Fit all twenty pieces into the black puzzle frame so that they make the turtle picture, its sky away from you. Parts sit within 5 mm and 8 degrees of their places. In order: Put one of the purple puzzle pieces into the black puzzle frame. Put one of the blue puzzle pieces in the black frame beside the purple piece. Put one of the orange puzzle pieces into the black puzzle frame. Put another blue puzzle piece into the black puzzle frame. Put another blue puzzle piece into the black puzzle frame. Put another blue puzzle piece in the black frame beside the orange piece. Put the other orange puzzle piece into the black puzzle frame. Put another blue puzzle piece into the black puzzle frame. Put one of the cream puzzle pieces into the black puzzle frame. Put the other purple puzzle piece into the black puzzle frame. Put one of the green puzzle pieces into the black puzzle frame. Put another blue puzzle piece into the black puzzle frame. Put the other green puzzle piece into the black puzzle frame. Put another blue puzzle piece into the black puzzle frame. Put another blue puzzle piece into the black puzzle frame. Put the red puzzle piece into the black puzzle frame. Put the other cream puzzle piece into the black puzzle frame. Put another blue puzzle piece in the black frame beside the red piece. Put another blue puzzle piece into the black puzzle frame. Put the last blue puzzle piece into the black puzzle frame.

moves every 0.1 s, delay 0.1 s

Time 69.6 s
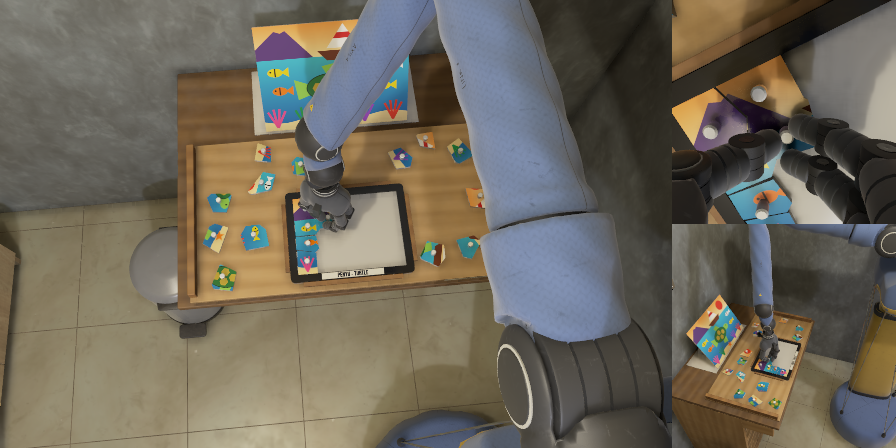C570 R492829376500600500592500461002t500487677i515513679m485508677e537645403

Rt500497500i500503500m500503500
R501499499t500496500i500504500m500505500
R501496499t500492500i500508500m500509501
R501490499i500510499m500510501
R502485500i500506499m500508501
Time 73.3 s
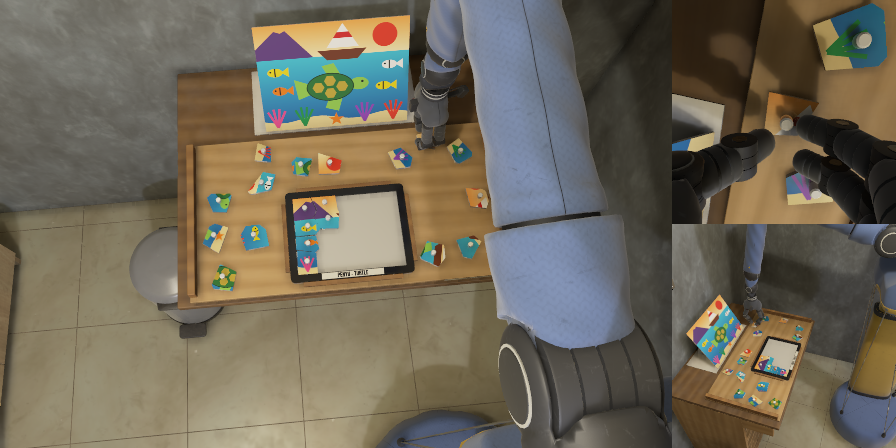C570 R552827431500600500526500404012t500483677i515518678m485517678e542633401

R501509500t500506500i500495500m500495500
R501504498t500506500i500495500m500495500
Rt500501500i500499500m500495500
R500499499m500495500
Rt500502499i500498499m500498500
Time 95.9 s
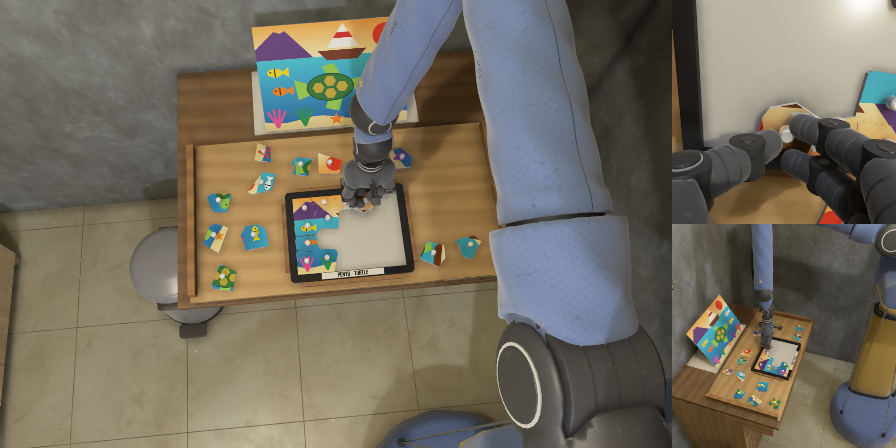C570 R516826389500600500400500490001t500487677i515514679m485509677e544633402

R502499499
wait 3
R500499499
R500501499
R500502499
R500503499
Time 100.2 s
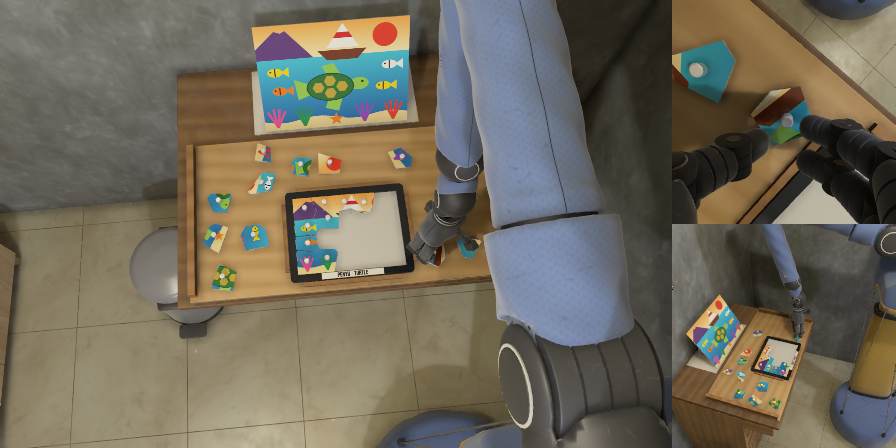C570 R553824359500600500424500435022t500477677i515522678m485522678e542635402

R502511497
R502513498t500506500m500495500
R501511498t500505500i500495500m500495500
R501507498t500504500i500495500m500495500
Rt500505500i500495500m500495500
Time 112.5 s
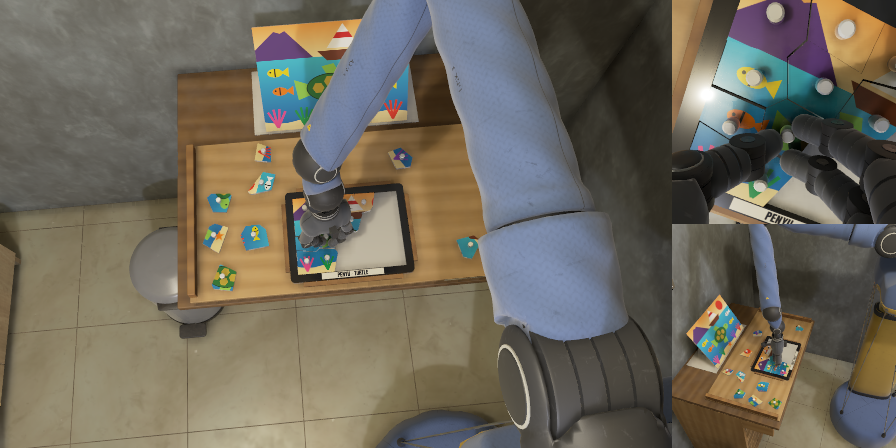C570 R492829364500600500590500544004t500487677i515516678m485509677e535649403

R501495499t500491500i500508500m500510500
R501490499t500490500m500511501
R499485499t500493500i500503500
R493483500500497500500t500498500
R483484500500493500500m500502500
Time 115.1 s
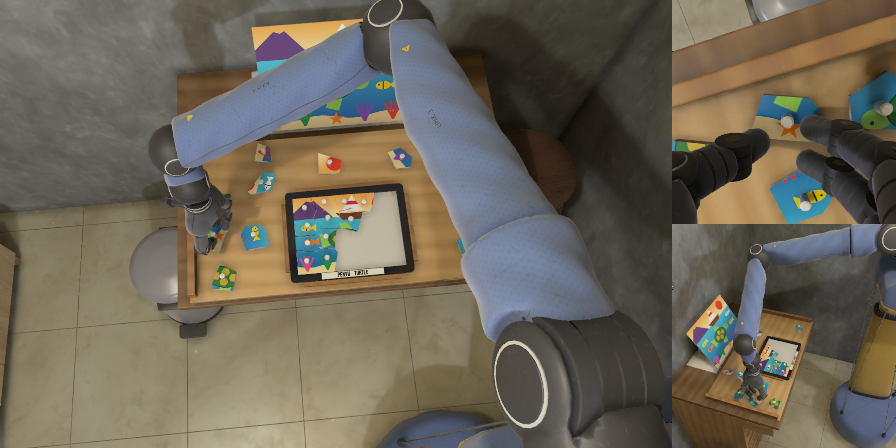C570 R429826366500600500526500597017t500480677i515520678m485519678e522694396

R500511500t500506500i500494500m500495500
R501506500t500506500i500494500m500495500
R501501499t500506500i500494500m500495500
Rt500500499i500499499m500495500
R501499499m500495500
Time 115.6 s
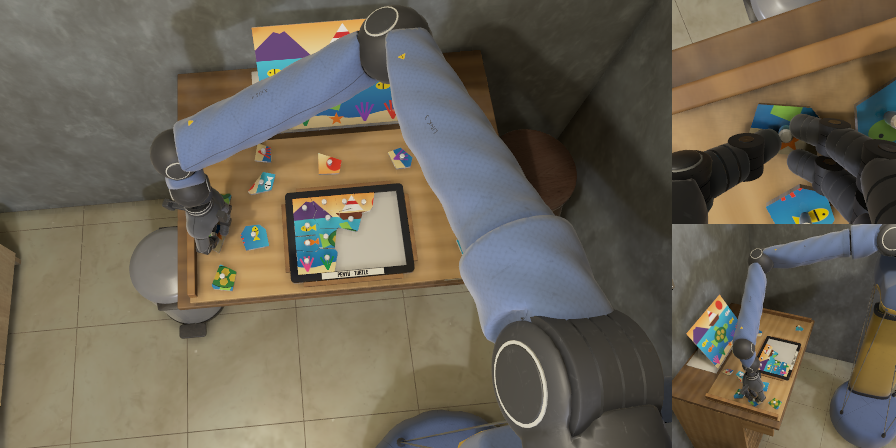C570 R428830366500600500526500597004t500487678i515514679m485512678e522696395

Rm500495500
Rt500505499i500496499m500500499
Rt500507499i500495499m500500499
hold
Ri500494498
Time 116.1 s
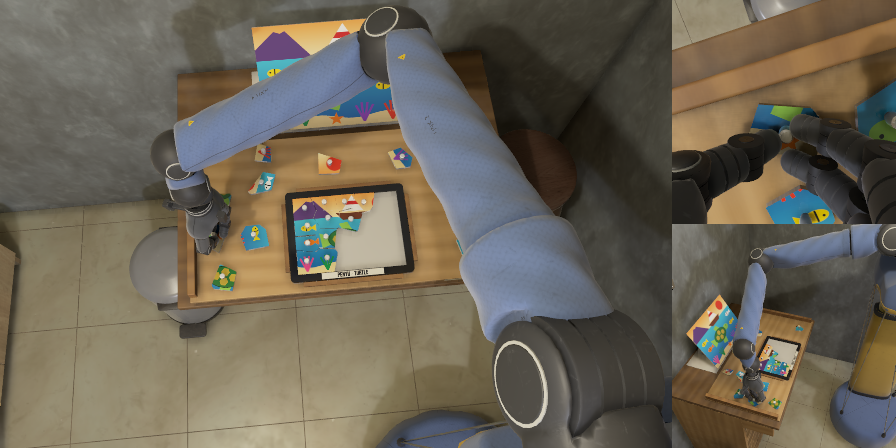C570 R428830366500600500526500597002t500488677i515514679m485509677e522696395

Rt500504498
R501495499i500494498
R501489499
R501482499
R501477499
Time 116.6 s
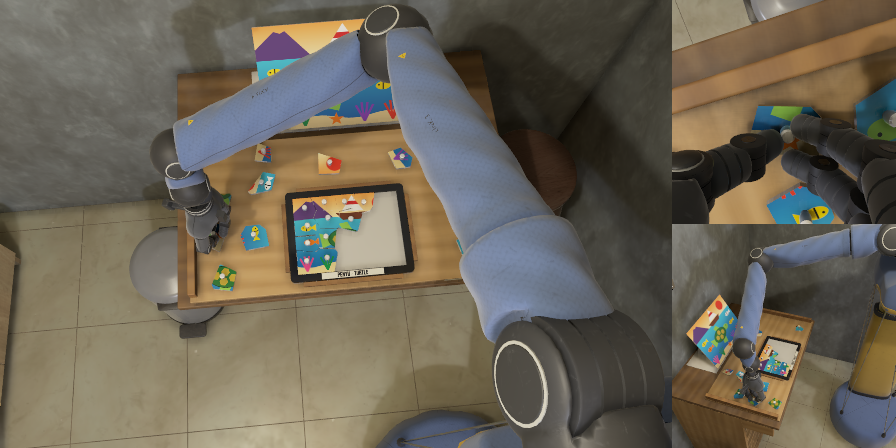C570 R428828366500600500526500597001t500488677i515514679m485509677e522694396

R506479499500502500500
R514487497500505500500
R527493494500512500500
R542495491500519500500
R555497489500525499500
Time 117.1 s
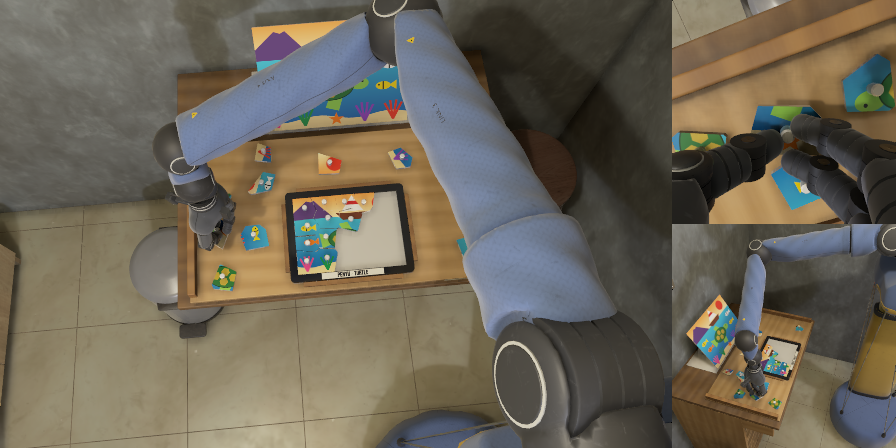C570 R433822365500600500534500594001t500488677i515514679m485509677e525687398

R560498488499528500500
R562499487499529500500
R563498487499529500500
R562499487499529500500
R562499488499529500500
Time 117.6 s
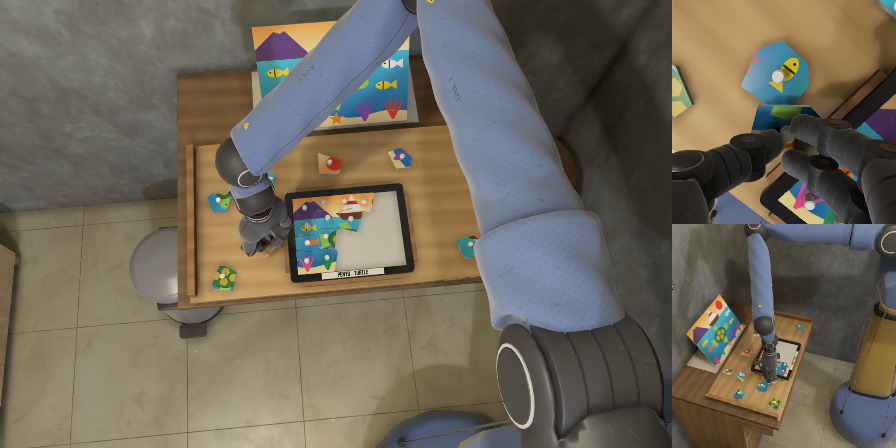C570 R466821359500600501578500563001t500488676i515514679m485509677e533658403

R562499488499528500500
R562498488499528500500e506469499
R557498488499527500500e506476499
R550498490499524500500e502481498
R540501492499518499500
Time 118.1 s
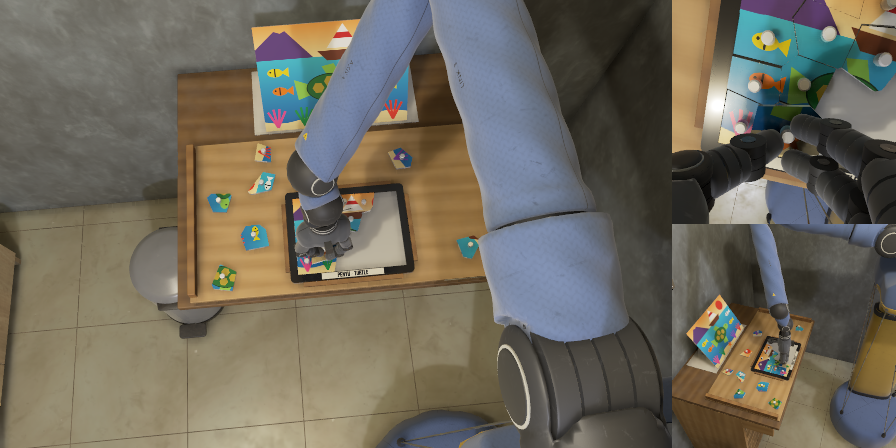C570 R497821353499600501598500518001t500488676i515514679m485509677e535643402

R526504495499511499500
R514508496499506500500
R506512498
R502510499
R501505499
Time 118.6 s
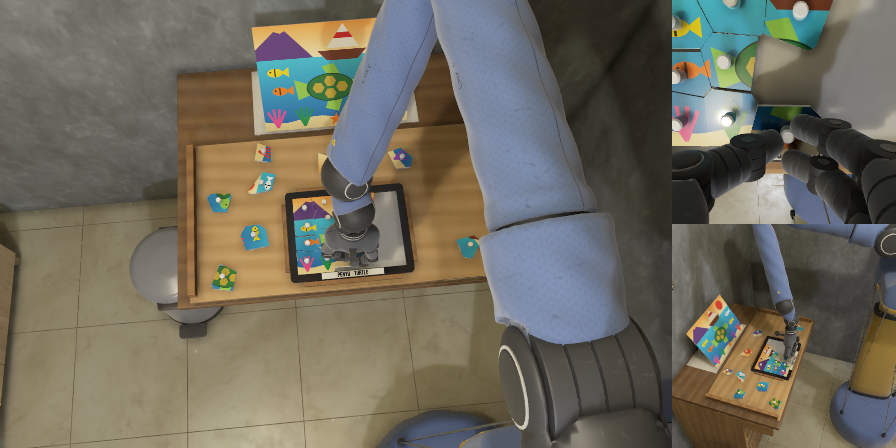C570 R506825351500600500600500503001t500488676i515514679m485509677e535645402

hold
hold
hold
R502500500500499500500
R502501500500498500500
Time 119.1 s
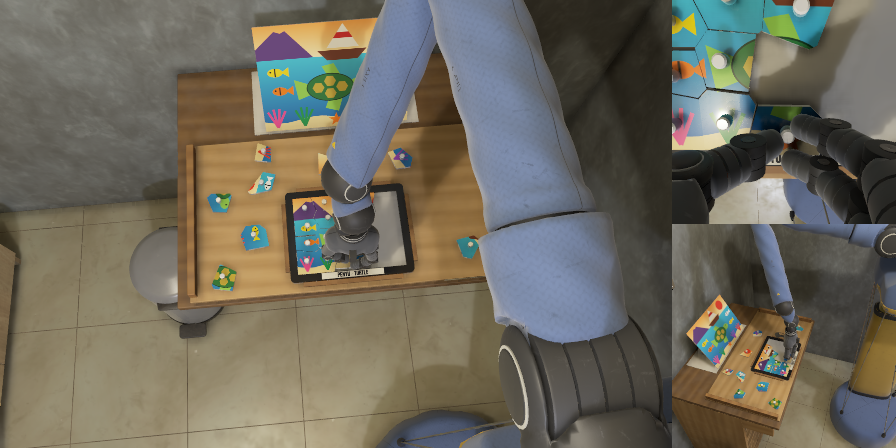C570 R506826351500600500600500504001t500488676i515514679m485509677e535646402

R502502499
R501503499
R501504499
R500503498
R499501497
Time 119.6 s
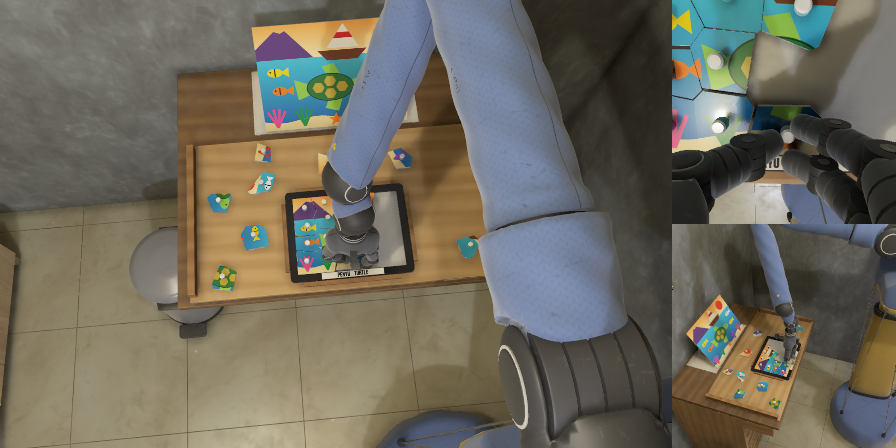C570 R506828351500600500600500505001t500488676i515514679m485509677e535648403

R498500497
R499500497
R500500498
R501500499t500503499i500493498
hold
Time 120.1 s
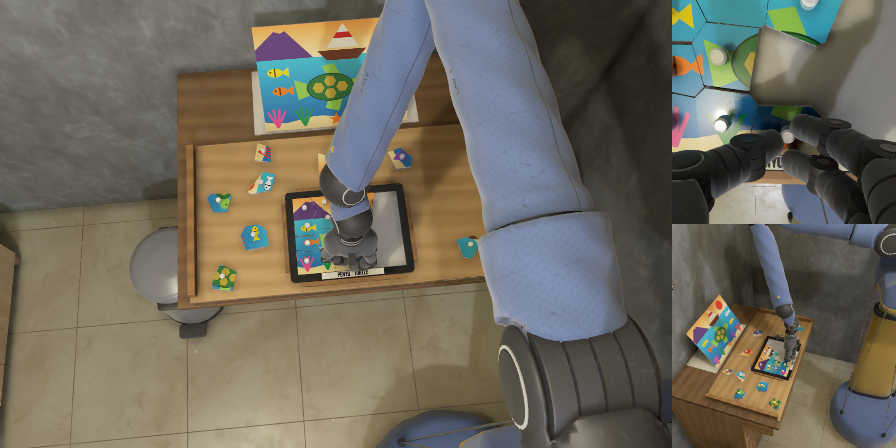C570 R505829350500600500600500505001t500488677i515514679m485509677e535650403

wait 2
R501499499500499500500t500502499i500497499
R501499499500498500500t500501500i500501500
Rt500499500i500502500m500502500
Rt500497500i500503500m500503500
R501498499t500496500i500504500m500505500
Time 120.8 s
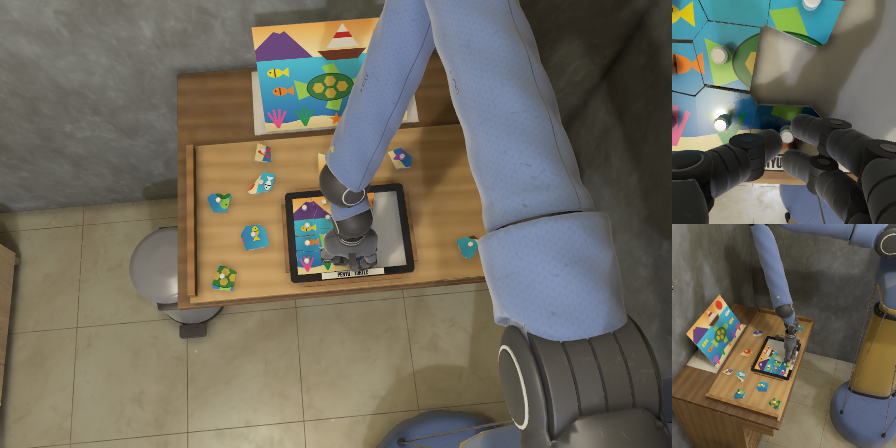C570 R506829350500600500600500507003t500487677i515515679m485510677e535650403

R501496499t500491500i500508500m500509501
R501490499t500492500m500510501
R500485499i500504500
R493483498500504500500i500501499
R483484497500510500500i500499499
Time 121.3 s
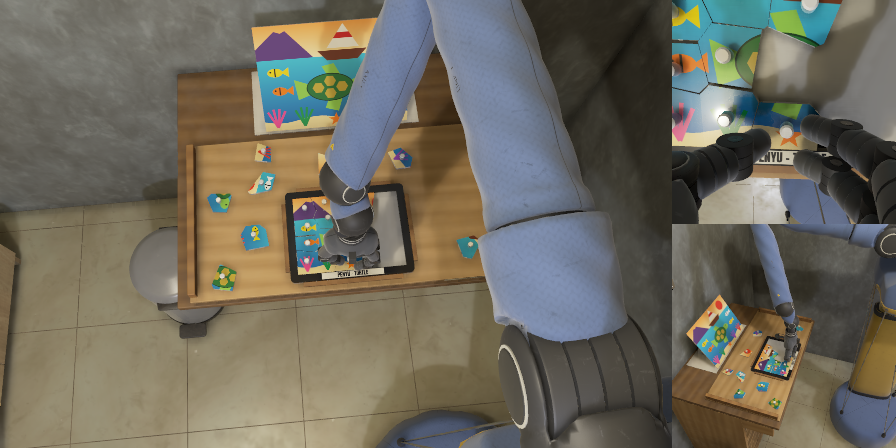C570 R505825350500600500600500506022t500477677i515523679m485520678e535645402

R468488496500519500500
R454492494500528500500
R445496493500533499500
R442498493500534499500
R442499492501534500500
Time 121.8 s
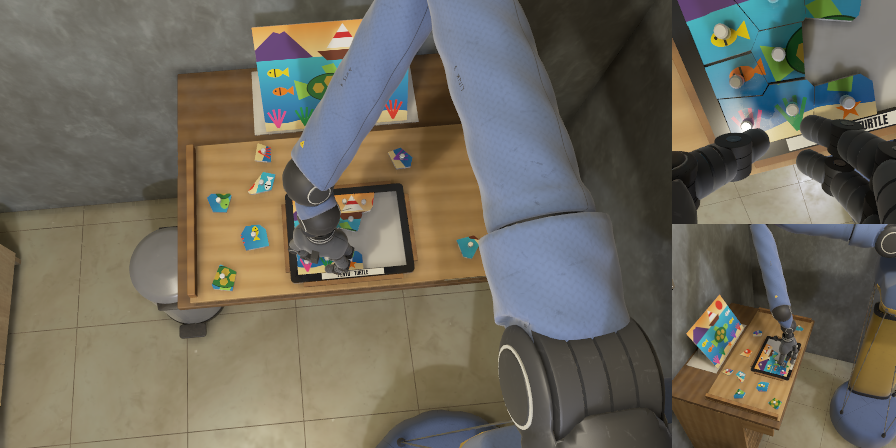C570 R484821348500600499593499463022t500477677i515522678m485521678e534656403

R442498492501535500500
R442498492501535500500
R442498492501535500500
R441499492501535500500
R443499493501534500500
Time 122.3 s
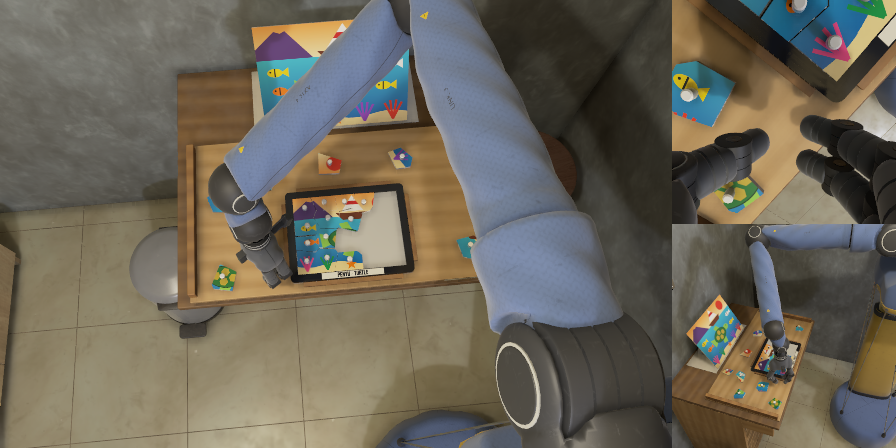C570 R453821344500600499554499416022t500477677i515522678m485521678e528683400

R449499493501530500500
R459500494501525500500
R472505495501517501500
R484510497501511501500
R493507499
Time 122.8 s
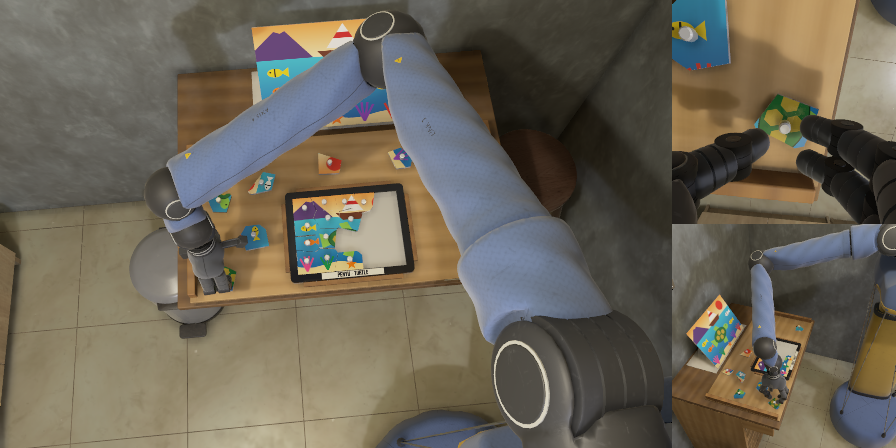C570 R431823342501600499512499401022t500477677i515522678m485521678e519701393

hold
hold
hold
hold
R501499499
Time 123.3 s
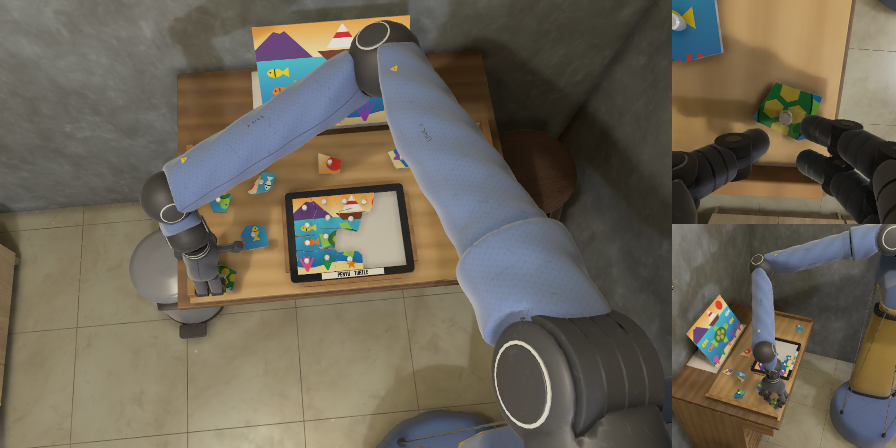C570 R430824342500600500509500400022t500477677i515522678m485521678e518702392

R502502499t500506500i500495500m500495500
R504507499
R505511499t500506500m500495500
R504512499t500506500i500495500m500495500
R502509500t500506500i500495500m500495500
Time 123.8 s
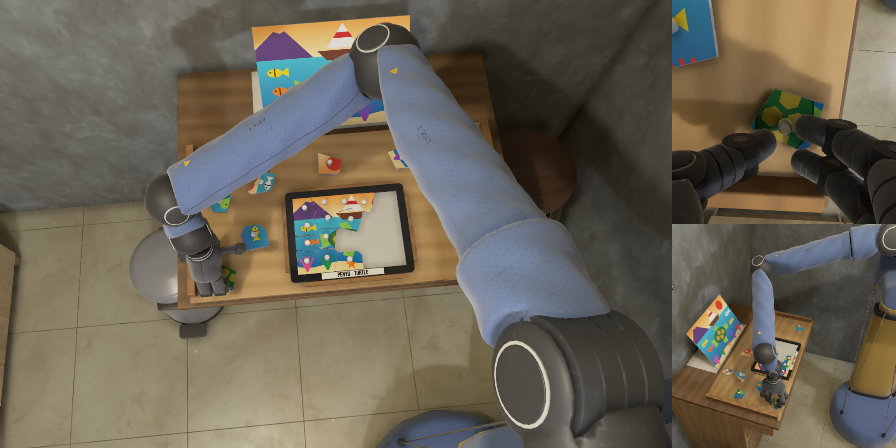C570 R431829342500600500509500400010t500484677i515517678m485516678e519704392

R501504500t500506500i500495500m500495500
Rt500503500i500499500m500494500
Rt500500499m500495500
Rt500503498i500498499m500499499
R501499499t500506497i500495498m500499498
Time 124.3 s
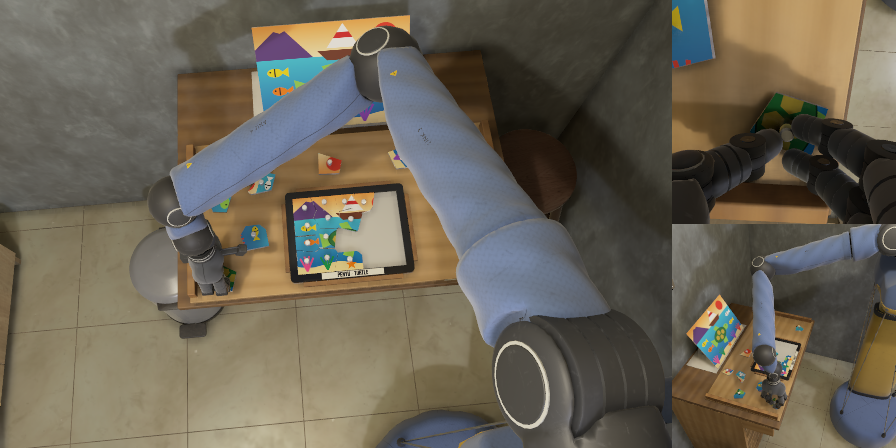C570 R431830342500600500509500400003t500487677i515515678m485509678e519704392

hold
hold
R501492499t500505499
R502486499
R508480501t500504499
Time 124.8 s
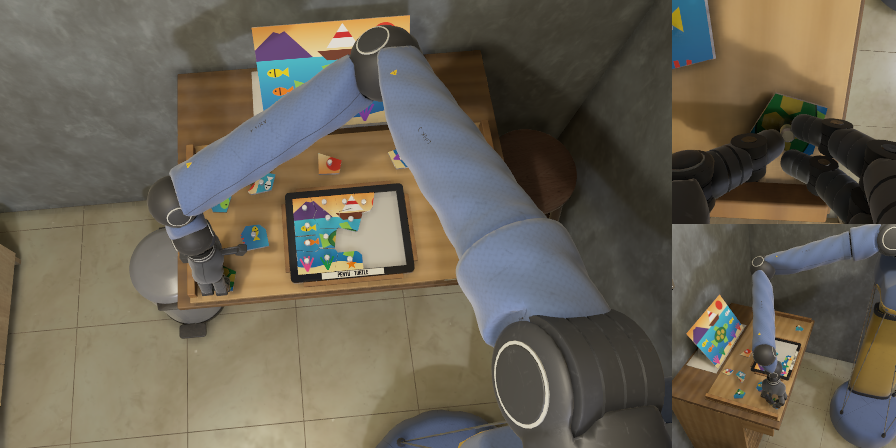C570 R431828342500600500509500400000t500489677i515515678m485508676e519703392

R518478504
R532482510500499500500
R545489513500498500500
R553494516500497500500
R555497516499497499500
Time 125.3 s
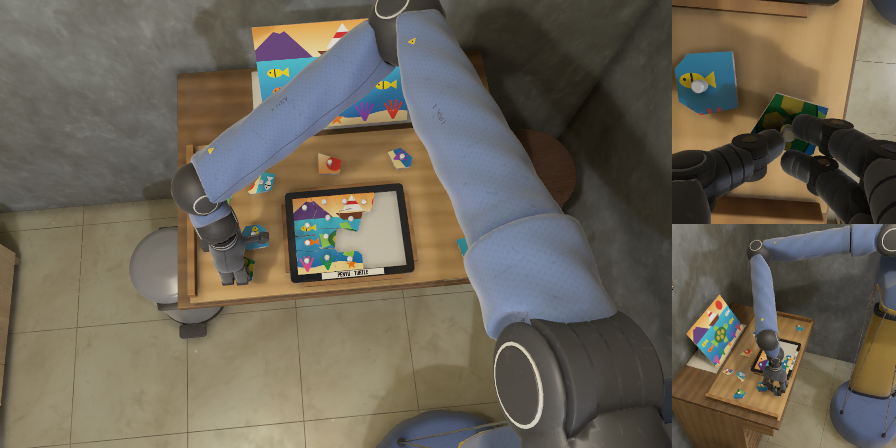C570 R449821348499600501512501401000t500489677i515515678m485508676e528683400

R555498517499497499500
R555498517499497500500
R555499517499497500500
R556499517499497500500
R556498517499497500500
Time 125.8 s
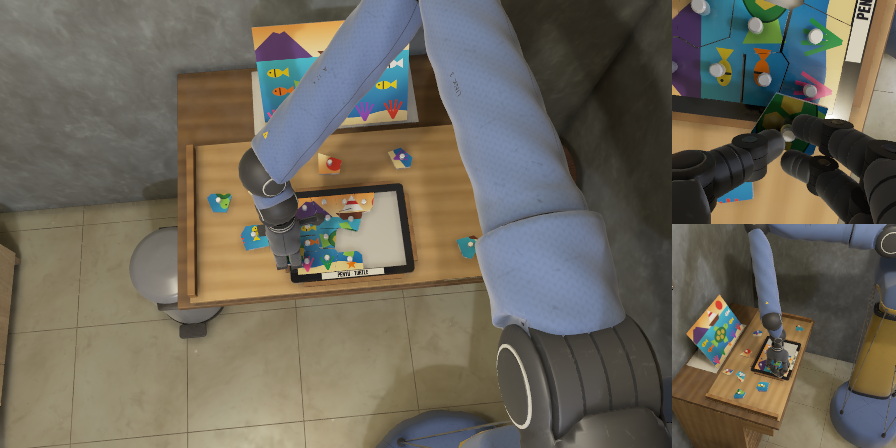C570 R477821357500600501517500402000t500489677i515515678m485508676e534654403

R555498517500497500500e506458498
R549498515500498500500e504467497
R540499512499498500500
R529502508
R518506506500499500500
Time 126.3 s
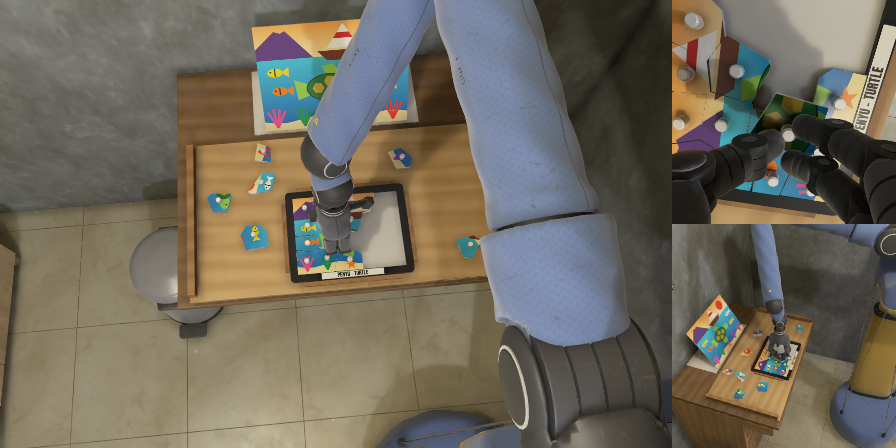C570 R499821364500600500521500402000t500489677i515515678m485508676e535638401

R509511502
R504512500
R501507499
R501501499
hold
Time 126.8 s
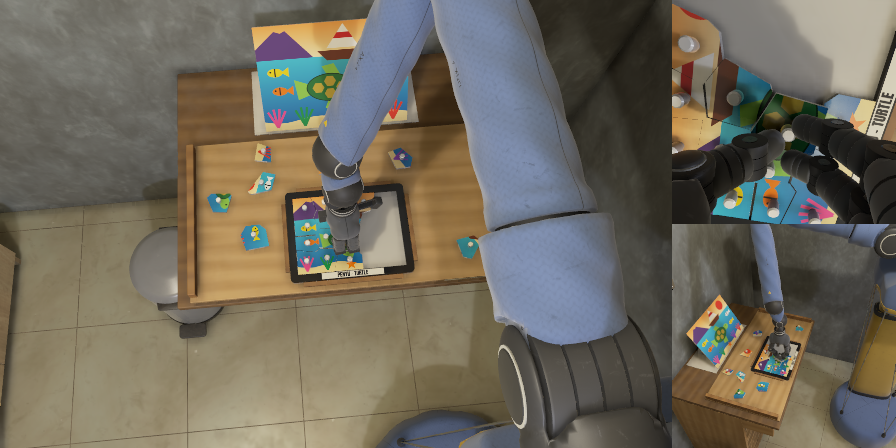C570 R501826365500600500522500402000t500489677i515515678m485508676e535641402

hold
R501499499495496503500
R502499499491493505500
R503500501491495505500
R502501501493498503500
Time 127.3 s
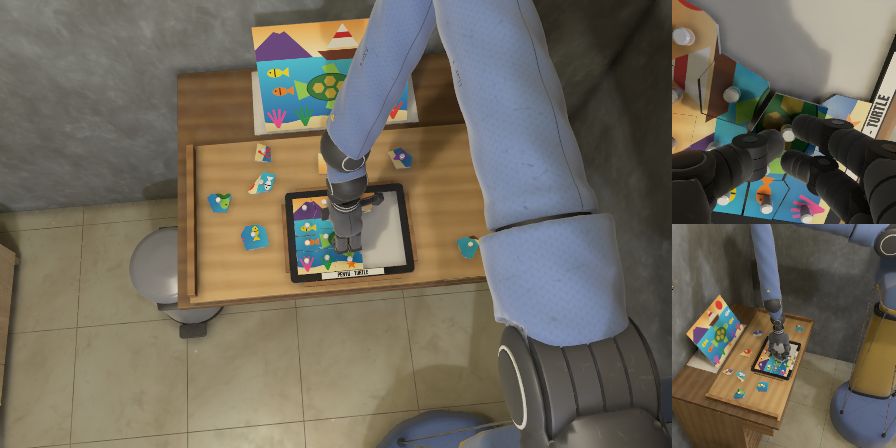C570 R501826364496600491528493404000t500489677i515515678m485508676e535638401

R502501500496499502500
R501501501
R500500502
R500500502501500500500
R500501499507500497500
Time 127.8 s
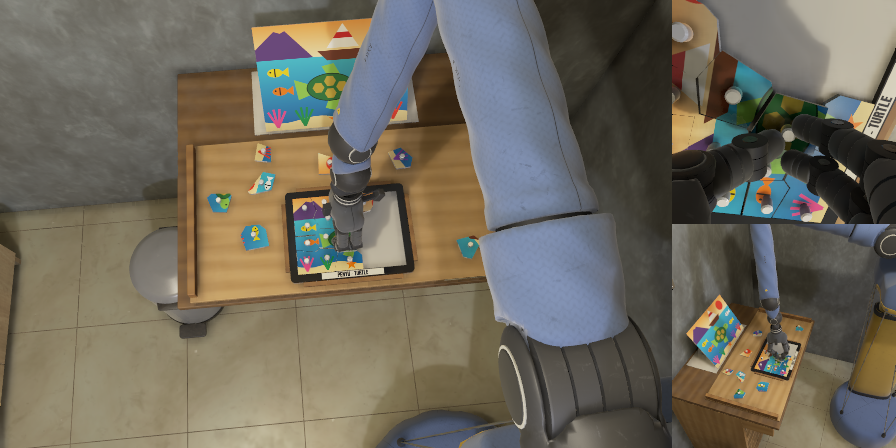C570 R501827365494599488529490405000t500489677i515515678m485508676e535638401

R500502495512500494500
R499502494510500495500
R499501497
R500501499
R500500500501500500500
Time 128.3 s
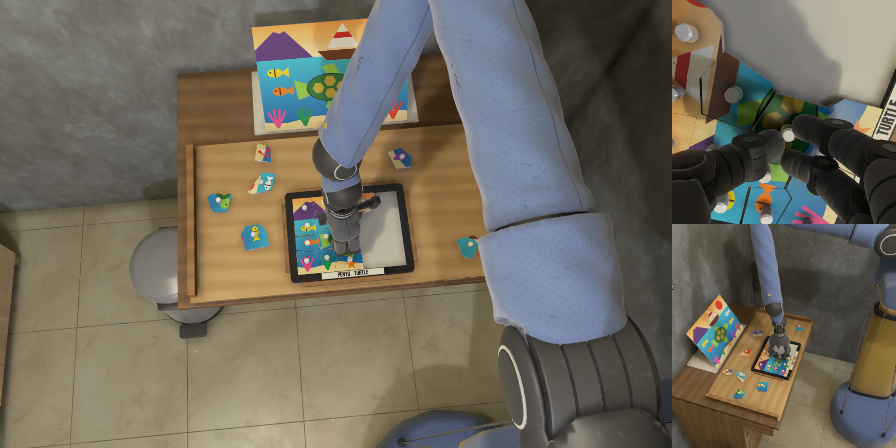C570 R501829365500600499528499404000t500489677i515515678m485508676e535644402

R501500499
hold
hold
R500499499500499500500t500502499i500496499
R501499499500498500500t500501500i500498500
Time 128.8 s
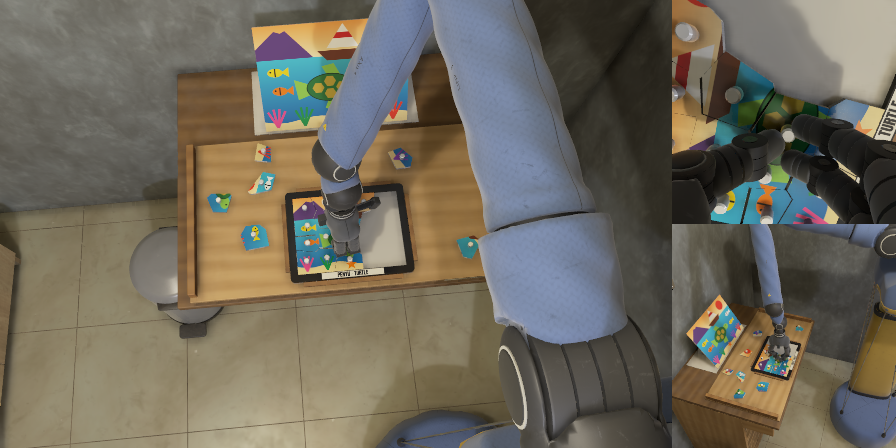C570 R501829365500600500529500404000t500489677i515515678m485508676e535645402

Rt500499500i500501500m500501500
R501499499t500498500i500502500m500503500
R501498499t500496500i500503500m500504500
R501496499t500495500i500504500m500505500
R501491499t500489500i500508500m500509501
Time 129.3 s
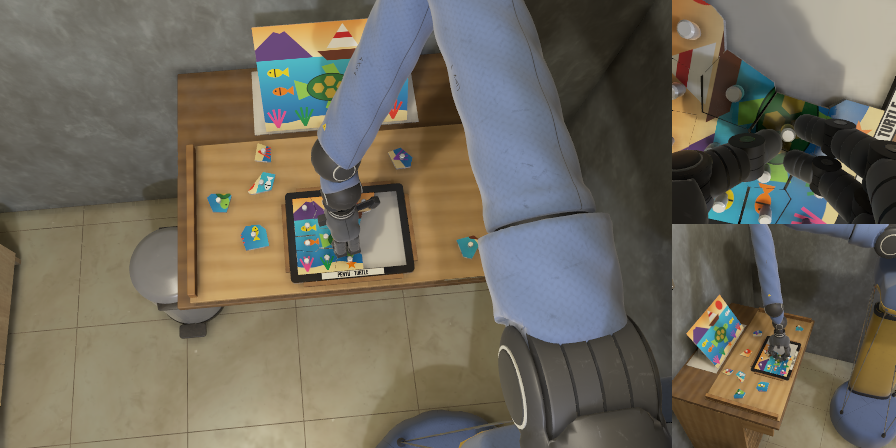C570 R501829365500600500530500405008t500485677i515519679m485512676e535644402

R502485499i500505499m500509501
R508483499500502500500t500494499i500501499m500507501
R518484499500506500500i500499500m500504501
R533487498500511500500
R547491498500515500500
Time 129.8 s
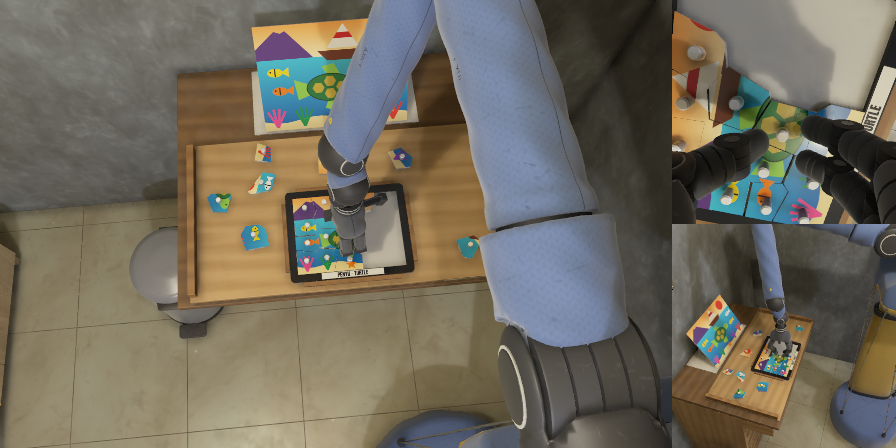C570 R508822364500600500522500402023t500477676i515522678m485521678e535635401

R555495498500517500500
R557498498500518500500
R558499499500518501500
R559499498499518501500
R557499498499518500500
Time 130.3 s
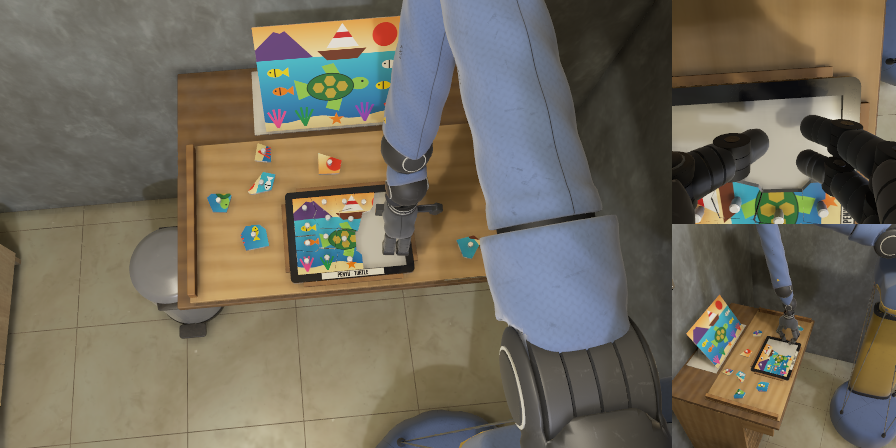C570 R536821364500600500491500400023t500477676i515522678m485521678e535629400

R558499498500519500500
R558499498500519500500
R557499498500518500500
R550499498500516500500
R541500498500513500500
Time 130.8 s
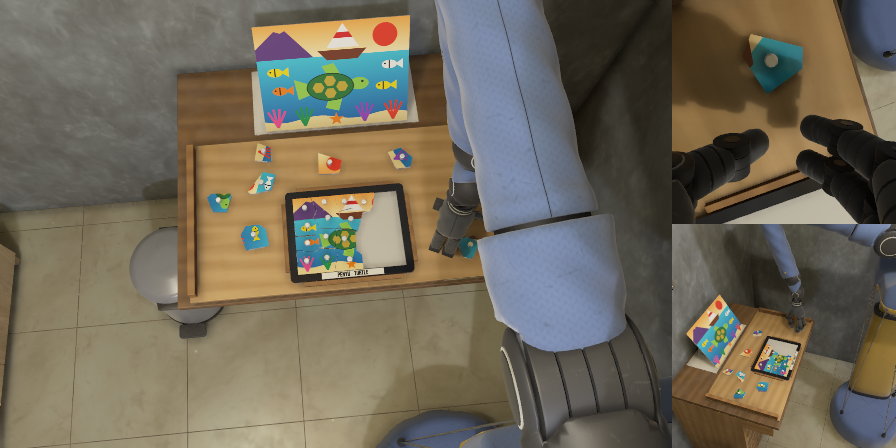C570 R565821363500600500459500409023t500476676i515522678m485521678e536634401

R529506499500509500500
R518511498500506500500
R509508499
R503502499
hold
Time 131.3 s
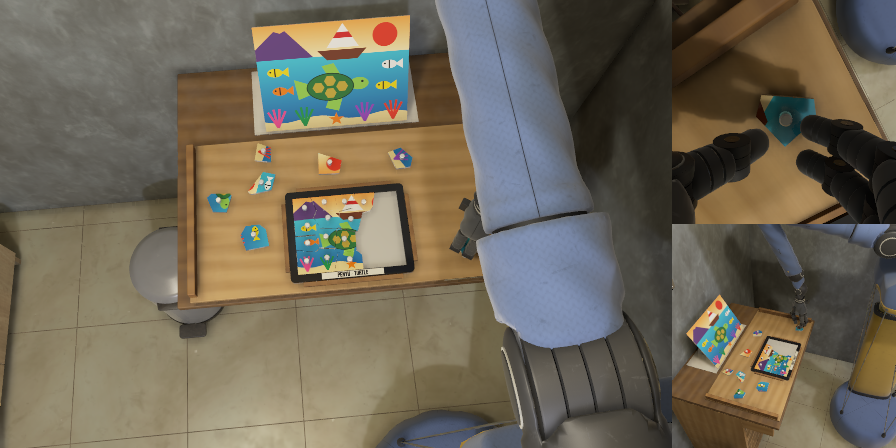C570 R574824363500600500450500413023t500476676i515522678m485521678e537641402

hold
R502505498t500503501i500495500m500496500
R504511497t500504501m500495500
R504514498t500504500i500494500m500495500
R502512498t500506500i500494500m500495500
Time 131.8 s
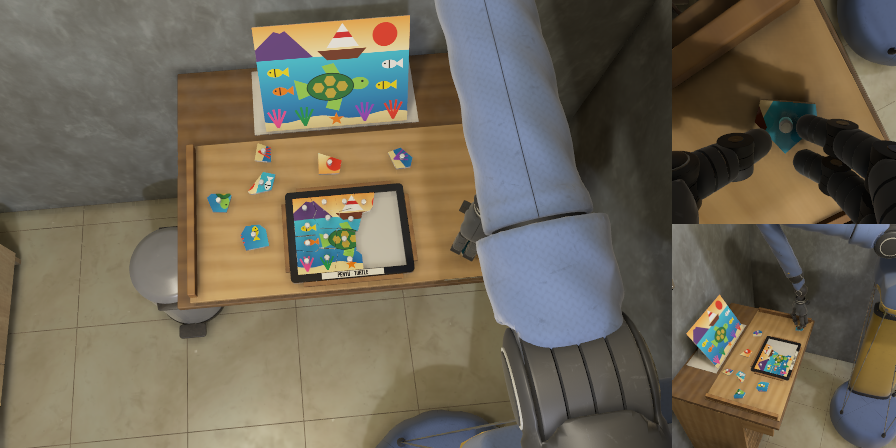C570 R575828362500600500451500413015t500480677i515518678m485517678e538645403

R501507498t500506500i500494500m500495500
Ri500494500m500495500
R500499499t500505500i500497500m500495500
Rt500501500i500499499m500495500
Ri500500499m500495500
